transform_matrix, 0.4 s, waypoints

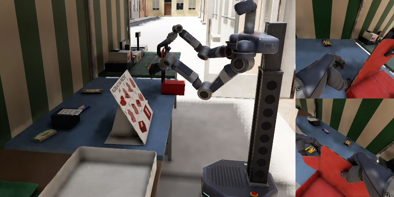R 583 -243 1058, -5 26 -97, 97 23 1, 0, tips 15 41 124, 21 54 125, 4 52 124, -12 48 121, -28 50 109. L 590 -85 978, -9 -76 -64, -99 12 -1, 40, tips 15 -21 124, 21 -76 125, 4 -77 125, -12 -77 122, -28 -79 109. Base. Camera 318 1761 1398, 18 -93 -31, -98 -18 -1
right matrix: -0.221 0.974 -0.050 0.583 0.940 0.227 0.257 -0.243 0.261 0.010 -0.965 1.058; gripper: 0.000; thumb: 0.015 0.041 0.124; index: 0.021 0.054 0.125; middle: 0.004 0.052 0.124; ring: -0.012 0.048 0.121; little: -0.028 0.050 0.109
left matrix: -0.085 -0.992 -0.088 0.590 -0.639 0.122 -0.759 -0.085 0.764 -0.008 -0.645 0.978; gripper: 0.040; thumb: 0.015 -0.021 0.124; index: 0.021 -0.076 0.125; middle: 0.004 -0.077 0.125; ring: -0.012 -0.077 0.122; little: -0.028 -0.079 0.109
base: 0.000 0.000 0.000

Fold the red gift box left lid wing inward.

right matrix: -0.217 0.974 -0.059 0.583 0.941 0.225 0.252 -0.245 0.259 -0.001 -0.966 1.049; thumb: 0.011 0.068 0.111; index: 0.019 0.034 0.116; middle: 0.005 0.047 0.123; ring: -0.011 0.043 0.119; little: -0.025 0.049 0.108
left matrix: -0.086 -0.992 -0.095 0.560 -0.640 0.128 -0.757 -0.129 0.763 -0.005 -0.646 0.976; gripper: 0.046; thumb: 0.014 -0.016 0.124; index: 0.021 -0.077 0.125
